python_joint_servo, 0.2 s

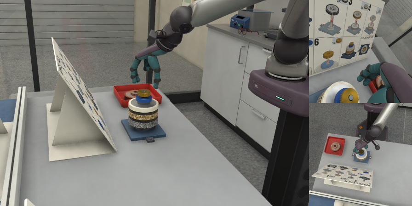R joints -44 43 -62 100 11 34 52, 568 -88 175, 1 0 -100, 48 -88 0, 66, tips 15 6 124, 24 87 125, 6 87 125, -10 41 63, -21 39 58. Torso joints 718. Base. Camera 935 792 504, -38 -84 -39, -92 40 5
arm.servo_j([-0.774, 0.749, -1.080, 1.751, 0.189, 0.598, 0.902])
arm.gripper.move(0.066)
arm.move_thumb(0.015, 0.006, 0.124)
arm.move_index(0.024, 0.087, 0.125)
arm.move_middle(0.006, 0.087, 0.125)
arm.move_ring(-0.010, 0.041, 0.063)
arm.move_little(-0.021, 0.039, 0.058)
torso.move(0.718)
base.move(0.000, 0.000, 0.000)

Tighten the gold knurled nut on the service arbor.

arm.servo_j([-0.804, 0.602, -1.078, 1.842, 0.124, 0.509, 0.756])
arm.move_thumb(0.014, 0.006, 0.124)
arm.move_index(0.024, 0.088, 0.125)
arm.move_middle(0.006, 0.088, 0.125)
arm.move_ring(-0.010, 0.041, 0.065)
arm.move_little(-0.021, 0.039, 0.059)
